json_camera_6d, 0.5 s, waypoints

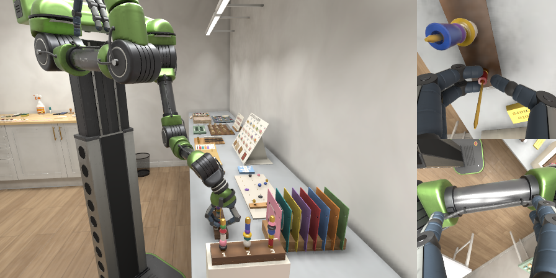R -340 -315 676, 2 96 27, 79 16 -59, 126, tips 0 -75 146, 12 74 147, -12 74 147. L 48 317 866, -4 96 28, 96 11 -25, 9, tips 0 14 130, 12 -13 131, -12 -11 131. Base. Camera 1437, -1 -96 -27
{"right": {"position": [-0.340, -0.315, 0.676], "rotation": [0.608, -0.227, 0.761, 0.794, 0.156, -0.588], "gripper": 0.126, "thumb": [0.000, -0.075, 0.146], "index": [0.012, 0.074, 0.147], "middle": [-0.012, 0.074, 0.147]}, "left": {"position": [0.048, 0.317, 0.866], "rotation": [0.268, -0.263, 0.927, 0.963, 0.110, -0.247], "gripper": 0.009, "thumb": [0.000, 0.014, 0.130], "index": [0.012, -0.013, 0.131], "middle": [-0.012, -0.011, 0.131]}, "base": [0.000, 0.000, 0.000]}

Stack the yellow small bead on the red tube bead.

{"right": {"position": [-0.340, -0.315, 0.676], "rotation": [0.608, -0.227, 0.761, 0.794, 0.156, -0.588], "gripper": 0.126, "thumb": [0.000, -0.075, 0.146], "index": [0.012, 0.074, 0.147], "middle": [-0.012, 0.074, 0.147]}, "left": {"position": [0.048, 0.317, 0.867], "rotation": [0.268, -0.263, 0.927, 0.963, 0.110, -0.247], "gripper": 0.023, "thumb": [0.000, 0.021, 0.130], "index": [0.012, -0.020, 0.131], "middle": [-0.012, -0.020, 0.131]}, "base": [0.000, 0.000, 0.000]}
